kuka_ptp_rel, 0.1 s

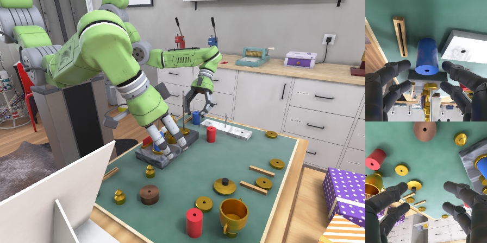R joints 6 -7 50 68 65 -122 -106, 556 -153 159, 23 36 -90, -84 54 0, 53, tips 19 -35 147, 18 35 147, -18 34 146, -18 -35 147. L joints 28 -21 44 71 87 -135 -144, 406 208 65, 7 -61 -79, 99 11 0, 47, tips 18 31 147, 18 -31 147, -18 -31 146, -18 32 147. Torso joints 825. Base. Camera 820 -488 424, -51 74 -45, 83 56 -1

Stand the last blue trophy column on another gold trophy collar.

R: GRIP(54.1)
L: PTP_REL {A1 0.26, A2 0.35, A3 -0.29, A4 -0.36, A5 0.32, A6 0.11, A7 -0.48}
L: GRIP(43.0)
L: SET_thumb({thumb_x 0.0, thumb_y -3.4, thumb_z 0.0})
L: SET_index({index_x 0.0, index_y 3.0, index_z 0.1})
L: SET_middle({middle_x 0.0, middle_y 2.2, middle_z 0.0})
L: SET_ring({ring_x 0.0, ring_y -2.9, ring_z 0.0})
